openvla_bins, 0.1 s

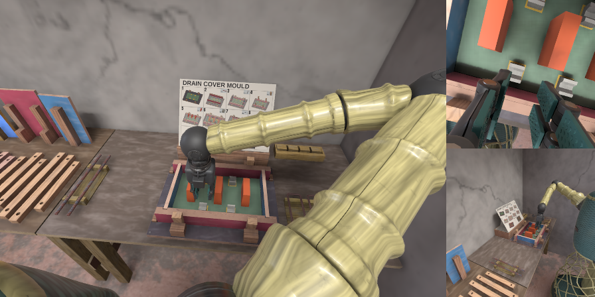R -66 140 697, -1 66 75, 100 6 -5, 33. Base. Camera 1492, 3 -74 -67

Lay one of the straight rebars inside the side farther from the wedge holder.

109 127 128 127 128 128 76 128 128 128
